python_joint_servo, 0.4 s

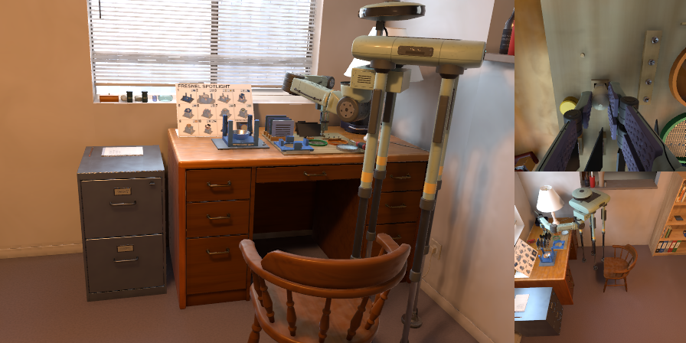R joints 15 101 95 89 79 85 36, 509 -486 61, 0 0 -100, -65 76 0, 20. Torso joints 605. Base. Camera -252 1900 576, 41 -86 -31, -89 -45 5
arm.servo_j([0.268, 1.761, 1.657, 1.549, 1.374, 1.489, 0.633])
arm.gripper.move(0.020)
torso.move(0.605)
base.move(0.000, 0.000, 0.000)

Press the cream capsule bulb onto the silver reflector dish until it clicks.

arm.servo_j([0.268, 1.796, 1.624, 1.535, 1.339, 1.526, 0.641])
arm.gripper.move(0.000)
